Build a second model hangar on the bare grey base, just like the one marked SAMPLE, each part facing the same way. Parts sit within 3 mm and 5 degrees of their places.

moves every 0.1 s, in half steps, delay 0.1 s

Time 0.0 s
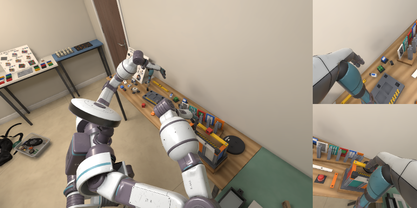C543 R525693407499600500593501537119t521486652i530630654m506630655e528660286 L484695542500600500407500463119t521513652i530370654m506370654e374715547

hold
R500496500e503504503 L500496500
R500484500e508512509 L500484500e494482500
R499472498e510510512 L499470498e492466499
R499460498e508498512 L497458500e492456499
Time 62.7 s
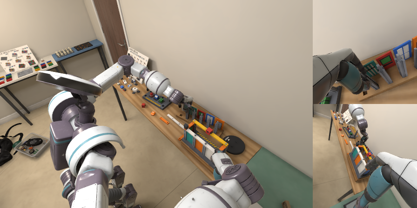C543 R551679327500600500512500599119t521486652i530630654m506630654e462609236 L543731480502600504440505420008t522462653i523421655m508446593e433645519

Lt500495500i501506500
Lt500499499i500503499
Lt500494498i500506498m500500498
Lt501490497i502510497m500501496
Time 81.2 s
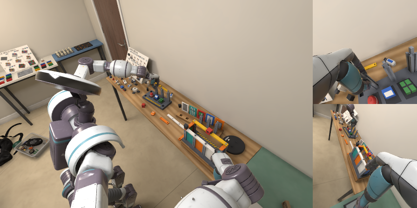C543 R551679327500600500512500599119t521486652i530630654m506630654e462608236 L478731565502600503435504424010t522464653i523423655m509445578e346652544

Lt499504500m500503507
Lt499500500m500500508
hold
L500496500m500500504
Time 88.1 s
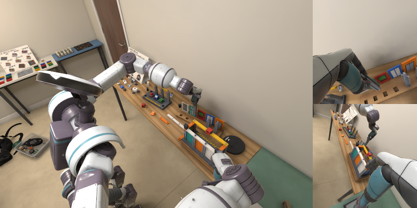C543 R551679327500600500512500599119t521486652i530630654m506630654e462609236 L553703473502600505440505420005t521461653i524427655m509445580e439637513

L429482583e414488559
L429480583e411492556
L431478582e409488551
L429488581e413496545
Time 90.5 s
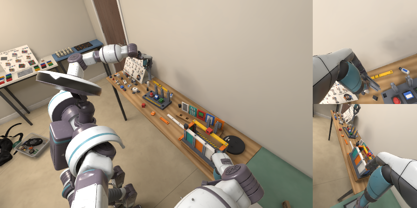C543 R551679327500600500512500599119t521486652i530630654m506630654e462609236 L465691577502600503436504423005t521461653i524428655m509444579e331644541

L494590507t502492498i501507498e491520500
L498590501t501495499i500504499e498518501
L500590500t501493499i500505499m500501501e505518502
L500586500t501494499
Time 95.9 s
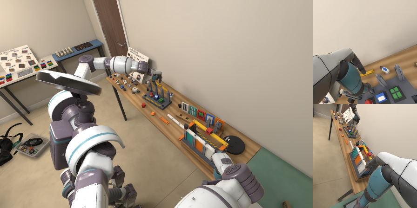C543 R551679327500600500512500599119t521486652i530630654m506630654e462608236 L486715553503600503435504424019t521469653i523415655m509445592e352648544

L574498415
L574498415500498500500
L572502416e600498489
L573498418e600494485
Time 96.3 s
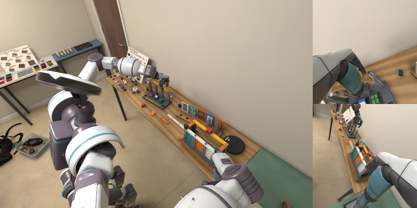C543 R551679327500600500512500599119t521486652i530630654m506630654e462609237 L504715532503600503437504423019t521469653i523415655m509445592e377646543

L572498416501500502500e600494480
L572498416e600492474
L574498415500498500500e600494469
L572498416e597500467
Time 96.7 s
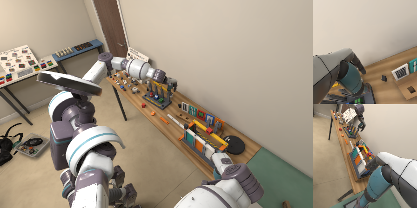C543 R551679327500600500512500599119t521486652i530630654m506630654e462609237 L518714516502600503437504423019t521469653i523415655m509445592e394645540

L572504414e595506463
L573496418502498499500e595500457
L572500416e598496449
L574498415e591500447
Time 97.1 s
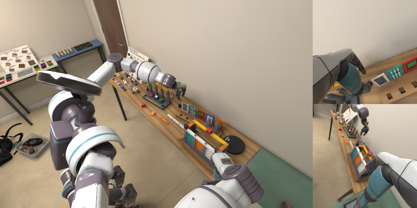C543 R551679327500600500512500599119t521486652i530630654m506630654e462609237 L536714496502600503438504421019t521469653i523415655m509445592e420644528

L574498415e592500440
L572500416502498499500e587506438
L573496418e586504432
L572500416e581506430
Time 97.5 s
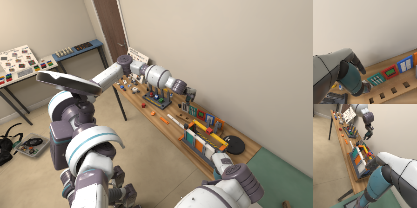C543 R551679327500600500512500599119t521486652i530630654m506630654e462609237 L552714478502600504439504421019t521469653i523415655m509445592e439645515

L574498415e578504424
L572500416500498500500e576506419
L571500419e569508418
L564516426501498497500e561514421
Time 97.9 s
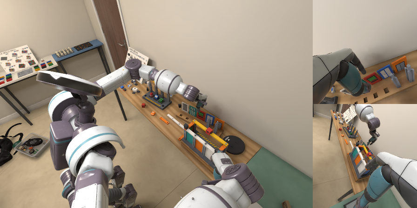C543 R551679327500600500512500599119t521486652i530630654m506630654e462609237 L567714460501600504440503420019t521469653i523415655m509445592e455647497

L552532440e548540435
L532546464e527564462
L515552485e509570485
L504534498e499544498
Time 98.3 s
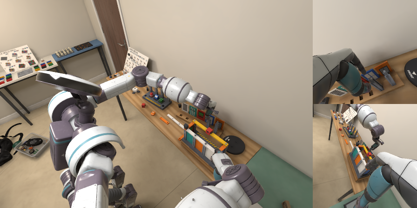C543 R551679327500600500512500599119t521486652i530630654m506630654e462609236 L577721449501600504440504420019t521469653i523415655m509445592e462657487

hold
hold
hold
hold
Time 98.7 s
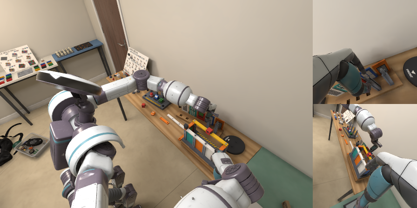C543 R551679328500600500512500599119t521486652i530630654m506630654e462609236 L577724449502600504440504420019t521469653i523415655m509445592e462659488

hold
L503514501e499526498
L503528501e498548496
L501538502
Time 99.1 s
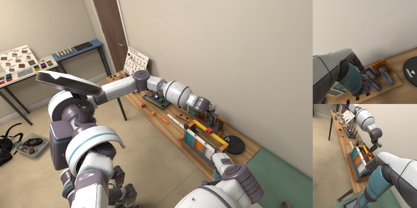C543 R551679327500600500512500599119t521486652i530630654m506630654e462609236 L577726449502600504440504420019t521469653i523415655m509445592e462664487

L501532502
L501520502
hold
hold
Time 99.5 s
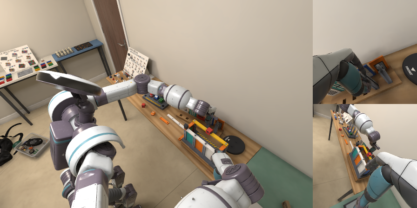C543 R551679327500600500512500599119t521486652i530630654m506630654e462609236 L577731449502600504440504420019t521469653i523415655m509445592e462668487

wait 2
Lt500498500i500503500
Lt500495500i501506500
Lt500495500i501506500
Lt500495500i501506500
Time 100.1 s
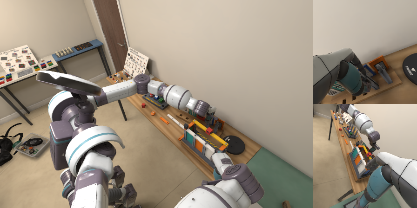C543 R551679327500600500512500599119t521486652i530630654m506630654e462609236 L577731449502600504440504420015t522467653i523418655m509445592e462668487

Lt500496500i501506500
Lt500496500i501506500
Lt500495500i501506500
Lt500498499i500503499
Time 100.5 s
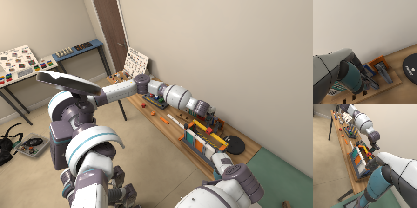C543 R551679327500600500512500599119t521486652i530630654m506630654e462609236 L577731449502600504440504420007t522462654i524425655m509445592e462668487

Lt500494498i500506498m500500498
Lt500490497i501510496m500501496
L500496500t501489497i502510496
L500474500t501488497i502511497m500500496
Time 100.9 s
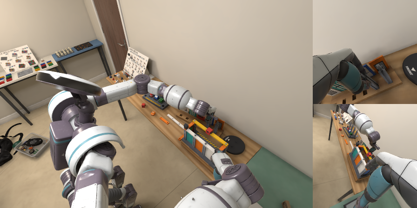C543 R551679327500600500512500599119t521486652i530630654m506630654e462609236 L577731449502600504440504420005t521461653i524427655m509446589e462668487

L494452502m500500496
L474448520m500500496
L452458540500502500500i502512496m500500496e461474561
L434476559m500500496e446482576
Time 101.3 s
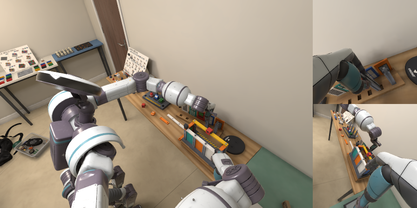C543 R551679327500600500512500599119t521486652i530630654m506630654e462609236 L572721453503600504440505420004t521461653i524426655m509446584e458663494

L423490568501502502500m500500496e437490580
L419498570m500500497e429496581
L419498570499502503500e425498578
L421498569t502488497m500499498e421498574
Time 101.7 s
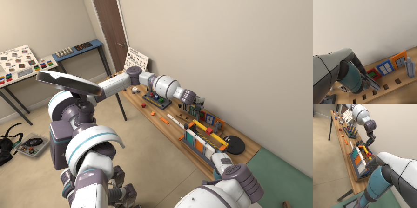C543 R551679327500600500512500599119t521486652i530630654m506630654e462609236 L556720468503600505439505421004t521461653i525427655m509446580e443662511

L419498570e420498567
L418498568499502503500e417494565
L419500568e413494562
L421498569e413496555
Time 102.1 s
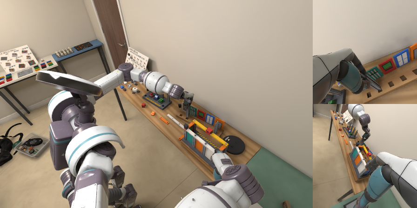C543 R551679327500600500512500599119t521486652i530630654m506630654e462609236 L541719481502600505438505422005t522461653i525427655m509445579e430661522

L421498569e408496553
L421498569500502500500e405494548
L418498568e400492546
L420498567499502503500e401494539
